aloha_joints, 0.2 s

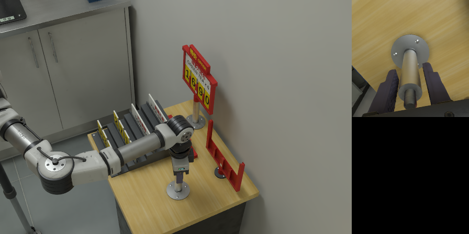R joints 60 86 -91 83 -93 88 -154, 795 -182 93, 0 0 -100, 4 100 0, 36. Torso joints 672. Camera 623 -1024 1288, 13 67 -73, 99 -17 1
[1.048, 1.509, -1.596, 1.457, -1.629, 1.535, -2.687, 0.33, 0.672]

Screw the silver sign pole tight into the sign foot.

[1.048, 1.509, -1.595, 1.457, -1.629, 1.535, -2.685, 0.00, 0.672]
